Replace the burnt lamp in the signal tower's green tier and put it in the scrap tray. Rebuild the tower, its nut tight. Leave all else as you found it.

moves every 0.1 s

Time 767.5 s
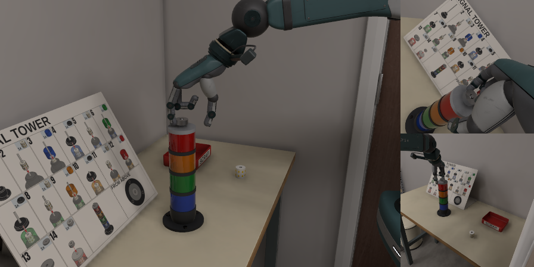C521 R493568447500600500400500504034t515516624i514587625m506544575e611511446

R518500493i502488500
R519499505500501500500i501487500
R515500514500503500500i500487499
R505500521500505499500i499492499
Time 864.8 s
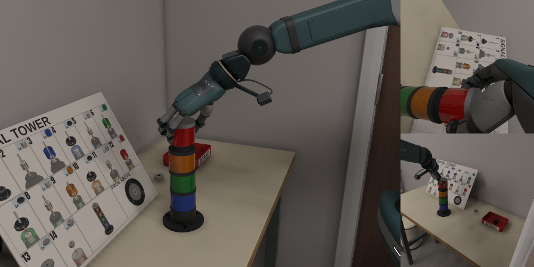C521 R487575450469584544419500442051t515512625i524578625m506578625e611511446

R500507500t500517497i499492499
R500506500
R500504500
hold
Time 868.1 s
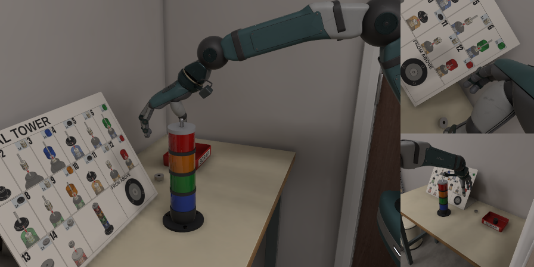C521 R474591488498599513401497512072t515503624i524590626m506590625e587520457

R489546530493513500500
R490546530493513500500
R491543528494512501500
R493533522496509501500
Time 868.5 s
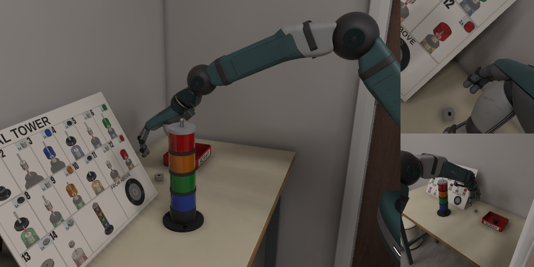C521 R470608498500600504404499529072t515503624i524590626m506590625e576528464

R495523515497506500500
R497511508
R499504503
R501500501500500501500
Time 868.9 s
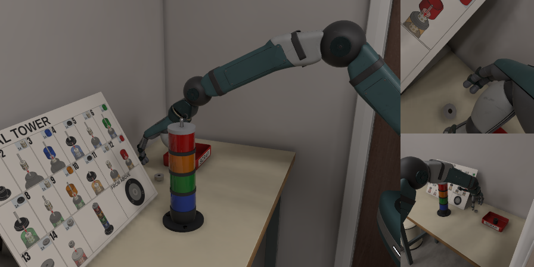C521 R468616503500600500407500536072t515503624i524590626m506590625e573531466

hold
R500500500500500500500
hold
Rt500498500i499502500m500495499
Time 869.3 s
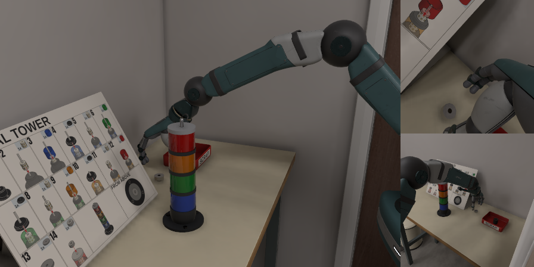C521 R468616503500600500407500537072t515503624i524590626m506590625e573531466

Rt500494500i497508500m499478491
Rt500489500i494512499m499458469
Rt500487499i493512498m500462456
Rm501480465
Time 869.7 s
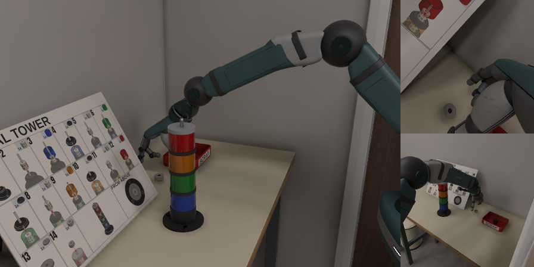C521 R468616503500600500407500536069t515492624i518603625m505548595e573531466

hold
Rm501498493
Rm500500495
Rt500510501i500495501m500500497
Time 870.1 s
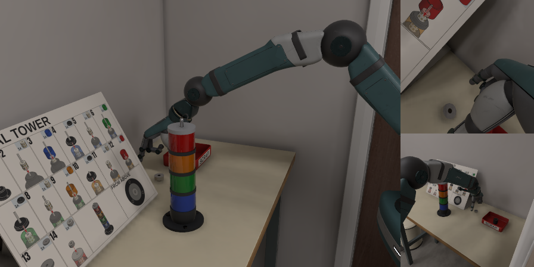C521 R468616503500600500407500536071t515488623i516606624m506543577e573531466

R500501500t500516501i500488501
R500503500t500514500i500484501
R500505500t500511500i500486500
R500506500t500514500i500486500
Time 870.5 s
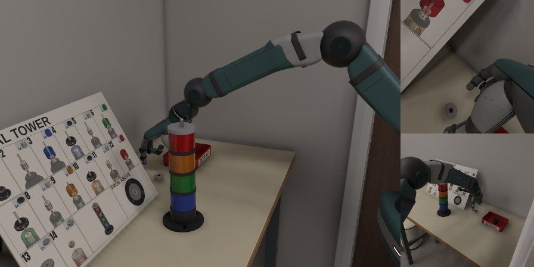C521 R468617503500600500407500536046t515505624i516589625m506543575e572531466

R500507500t500504500i500497500
R500508500t500508500i500494500m500500498
R499509500t500503500i500495500m500500499
R499509500m500500501
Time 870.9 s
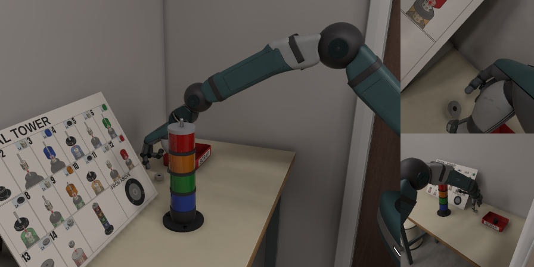C521 R468621503500600500407500536032t515514624i516580625m506543573e571532467

R500509500m500500501
R500508500t500507499i500492499m500500499
R500507500t500502500i500497500m500500499
R500507500t500508499i500493499m500500498
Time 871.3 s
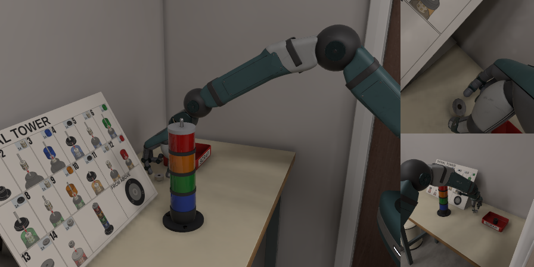C521 R468624503500600500407500536025t515519624i516573625m506543573e570534467

R500506500t500498501i500504501m500500501
R500504500
hold
Rt500498500
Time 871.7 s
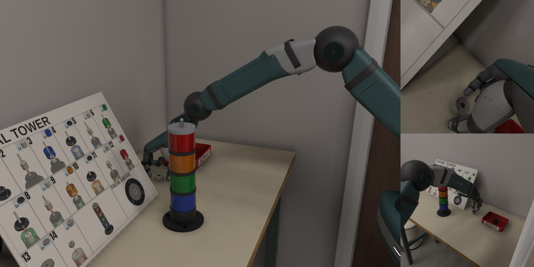C521 R468626503500600500407500536028t515517625i516577626m506543574e570534467

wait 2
Rt500506500i499495500
hold
Rt500506500i500494500
Rt500505500i500493500
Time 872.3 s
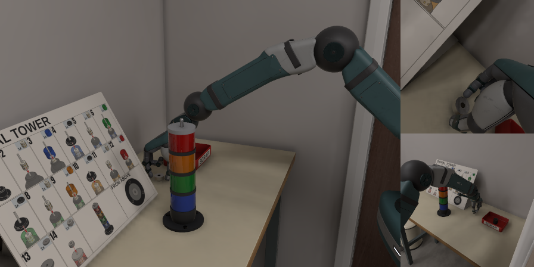C521 R468626503500600500407500536021t515522625i515572626m506543574e570534467

Rt500505500i500494500
Rt500505500i500493500
Rt500505500i500493500
Rt500506500i501493500
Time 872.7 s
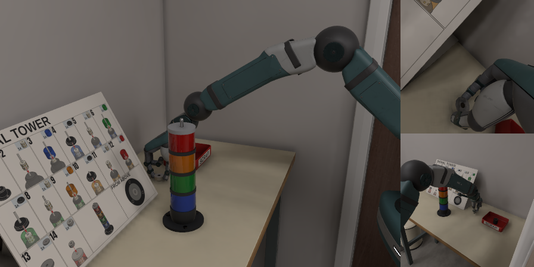C521 R468626503500600500407500536013t515527625i515566626m506543574e570534467

Rt500504499i501495499
Rt500508497i501492497m500500498
Rt501512496i502487495m500500497
Rt501513496m500500497
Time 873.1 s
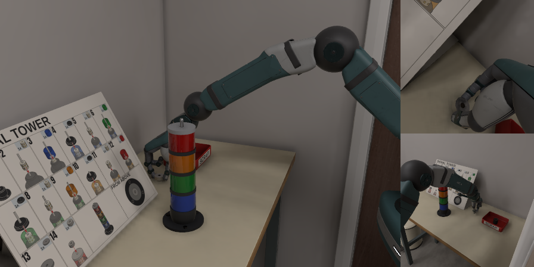C521 R468626503500600500407500536011t515528624i515563625m506544573e570534467

Rm500500497
Ri501489497m500500497
Rt501512497m500500497
hold
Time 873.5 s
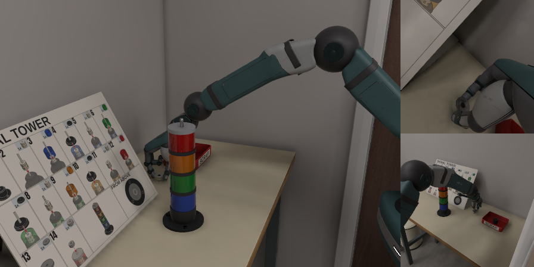C521 R468626503500600500407500536011t515528624i515564625m506544569e570534467

Rm500500497
hold
Rm500500497
R500499500
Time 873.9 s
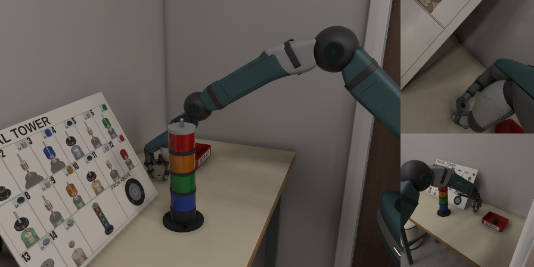C521 R468626503500600500407500536011t515528624i515564626m506544566e570534467

R500491500m500501497
R501481498
R504471491500499500500
R506464483500498500500
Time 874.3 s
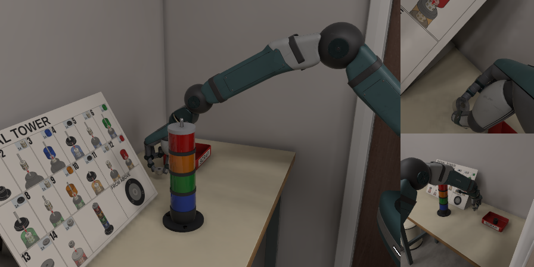C521 R468619502500600500407500536011t515528624i515564626m506545563e572531466

R508458476500497500500
R510456473500496500500
R511455470500495500500
R511455469500495499500
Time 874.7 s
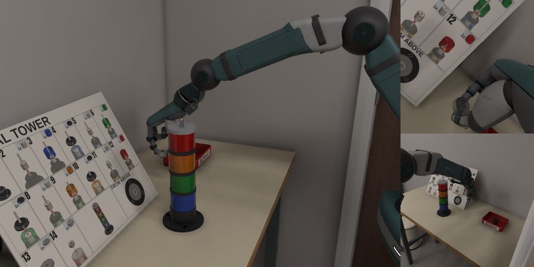C521 R472601491499600500405499531011t515528624i515564626m506545563e582523460

R510454469500495499500
R510454469499495499500
R511455467499495500500
R511456466500495500500
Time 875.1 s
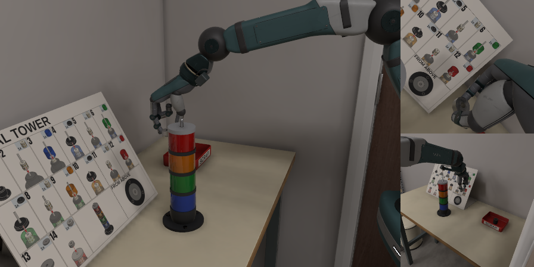C521 R477582478500600500403500524011t515528624i515564626m506545563e592517454

R511457465500494499500
R512459464500494499500
R513464462500493500500
R513470460500493500500
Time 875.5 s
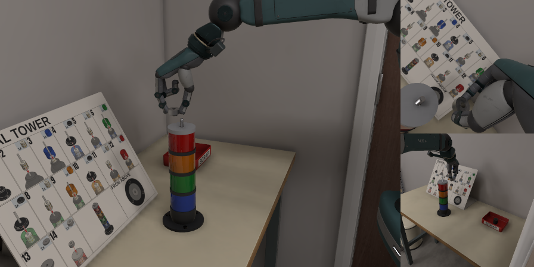C521 R482565464500600501401499514011t515528624i515564626m506545563e600514450

R512480463499494499500
R509492470499495499500
R505504481500497500500
R502510491500498500500
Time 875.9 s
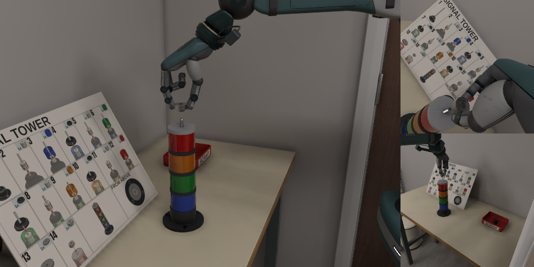C521 R486560452500600500400500507011t515528624i515564626m506545563e604512447

R501509497
hold
hold
hold
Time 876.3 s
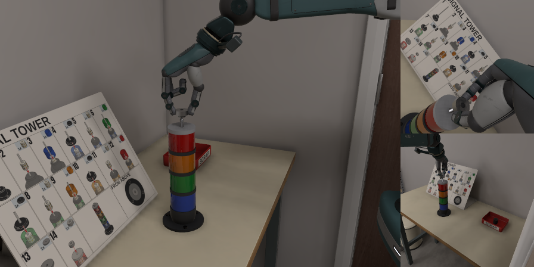C521 R487563451500600500400500506011t515528624i515564626m506545563e604512447

hold
R500502500
R500504500
R500505500
R500504500
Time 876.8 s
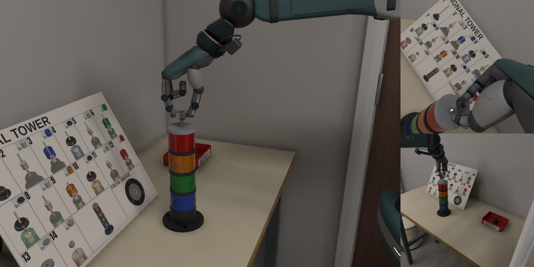C521 R487564451500600500400500506011t515528624i515564626m506545563e604512447

R500504500
R500505500
R500506500
R500505500
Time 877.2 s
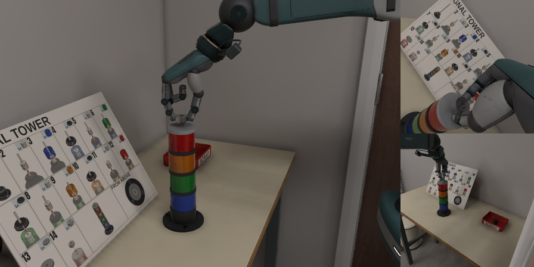C521 R487566451500600500400500506011t515528624i515564626m506545563e604512447

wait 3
Rt501506499i501494499
Rt501500500i500499500
Rt500498500i500502500
Rt500496500i500504500
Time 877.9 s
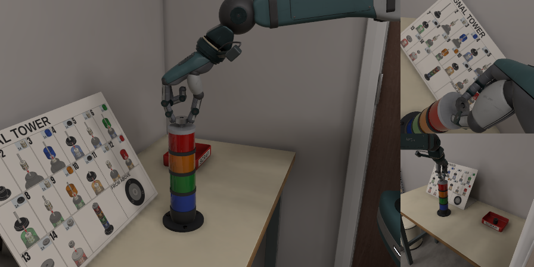C521 R487567451500600500400500506014t515526624i515565626m506545563e604512447

Rt500490500i500511500m500500502
Rt500490500i500512500m500497504
Rt500493500m500500506
Rt500498500i500503500m500500506
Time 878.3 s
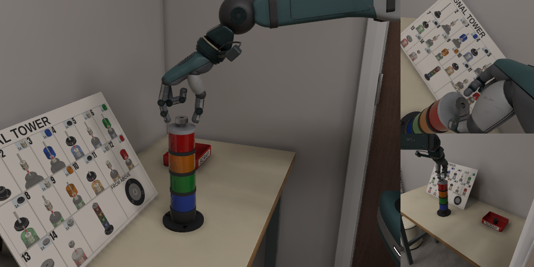C521 R487567451500600500400500506027t515517624i515576626m506543566e604512447

Rm500500506
Rm500500505
R502501496500499500500
R505501488500498500500
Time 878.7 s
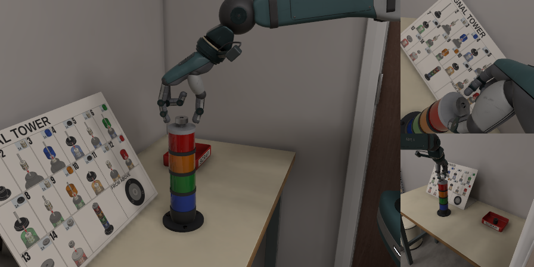C521 R487567450500600500400500506029t515517624i515578626m506544573e604512447

R509501485500497500500
R514501489
R514500500500500500500
R508500512500503500500
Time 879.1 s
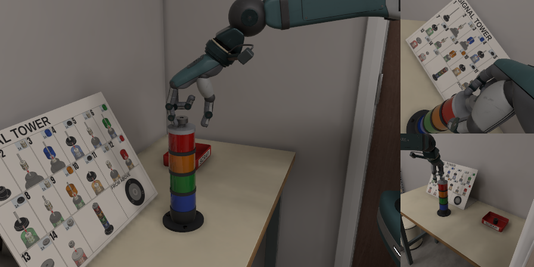C521 R492567446500600500400500503029t515517624i515578626m506544574e609511446

R503500519500504500500i500499499
R504500523500505500500
R511500520i498492499
R517500510500502499500i499489499
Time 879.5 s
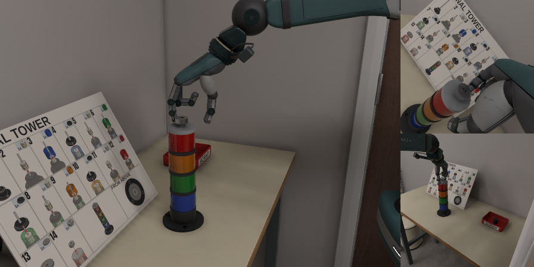C521 R493568453499600500400499509032t515517624i514584625m506544574e611511447

R518500498500500499500i500488500
R515500489500498500500i502489500
R507500482500496500500i502492500
R496501478500495500500
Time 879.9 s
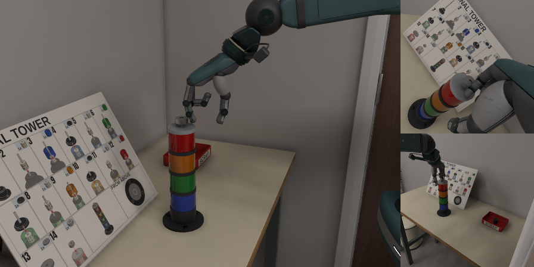C521 R499567450499600500400499507026t515516624i515572625m506544574e617510446

R486501483500496499500i500503500
R480500491i500505500
R483500502500501500500i500506501
R490501513500503501500i500506501
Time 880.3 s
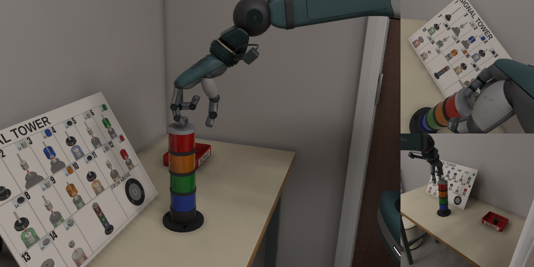C521 R493568446501600500400501503027t515517624i516575625m506544574e610511446

R500500520500504501500i499505500
R505500524500505500500
R510501520
R516500511500503500500i498491500
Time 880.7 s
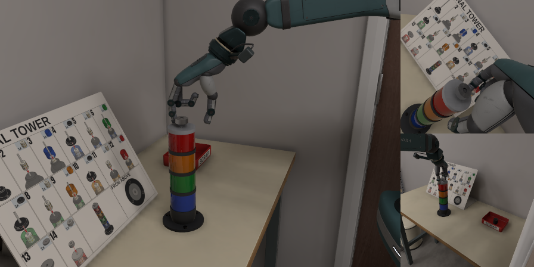C521 R493568453500600500400500509033t515517624i515586625m506544574e611511447

R518500499500500500500i500490500
R516500489500498500500i501489500
R508500481500496500500i502490500
R497500477500495499500i502493500
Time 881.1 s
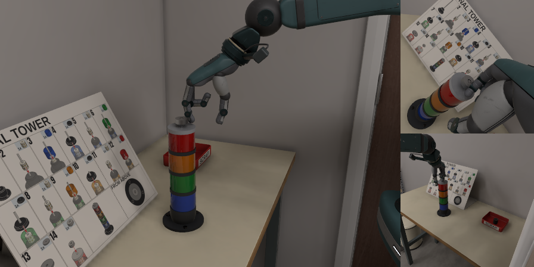C521 R499568451499600500400499507027t515517624i514574625m507544574e617510446

R486501481500495499500i502498500
R480501491i501502500
R483501502500500500500i500505500
R492501513500503500500i499506500
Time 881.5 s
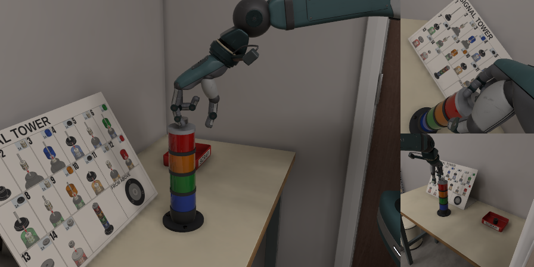C521 R493568446500600500400500503026t515517624i516572625m506544574e610511446

R500500520500505500500i499506501
R505500524500505500500i498504500
R510501521500504500500i498496500
R517500512i498491500
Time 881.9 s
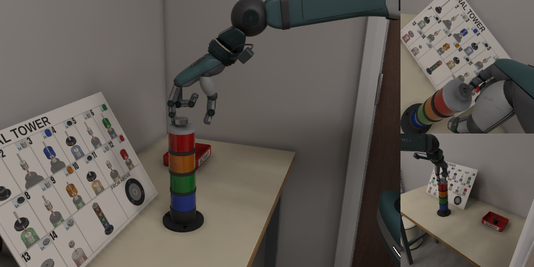C521 R493568453500600500400500508033t515517624i515586625m506544574e611511447

R518500498i499489500
R516500488500498500500i500488500
R508500481500496500500i502490499
R497501477500495500500i502494499
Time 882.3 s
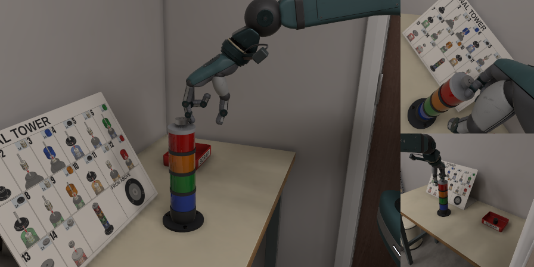C521 R499568450500600500400500507027t515517624i514573625m507544574e617510446

R486501481500496499500
R481501490i500503501
R484501502500500500500i500505501
R492500513500503501500i500506501
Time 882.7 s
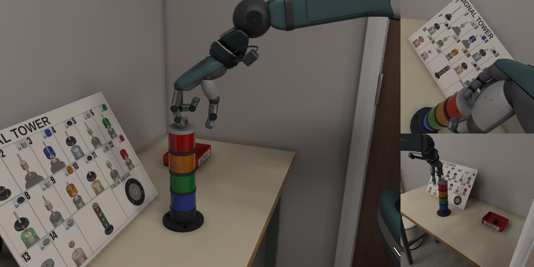C521 R493568446501600500400501503026t515517625i516572625m506544574e610511446

R499500521500504501500i499506500
R504500524500505500500i498504500
R507500521
R506500512500502500500i498492500
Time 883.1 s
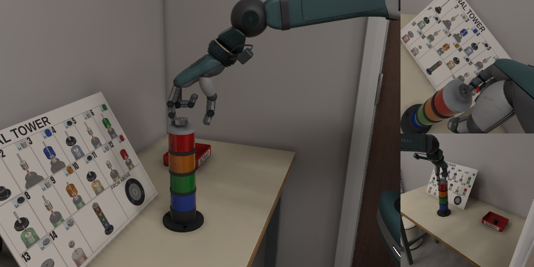C521 R493568453500600500400500509033t515517624i515585626m506544574e610511447

R503500504500501500500i499491500
Ri500491499
Ri501492499
R505499500
